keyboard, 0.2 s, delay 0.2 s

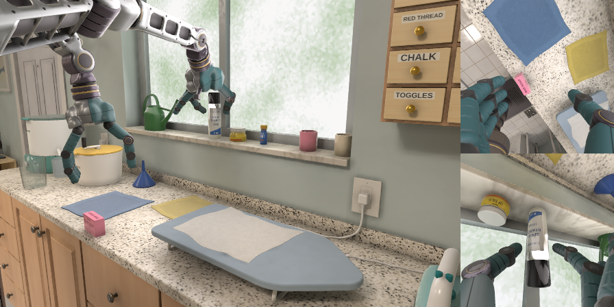R -69 93 1413, 17 74 65, -96 -1 26, 75, tips 0 -53 232, 37 162 208, 0 51 234, -37 159 212. L -434 269 1082, 13 99 5, 93 -14 34, 155, tips 0 93 232, 37 -90 234, 0 -90 234, -37 -90 235. Camera 485, 0 20 98, 100 0 0

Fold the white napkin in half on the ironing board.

R> a9 r17 s31 ring 0 -1 1 L> a1 r1 s1
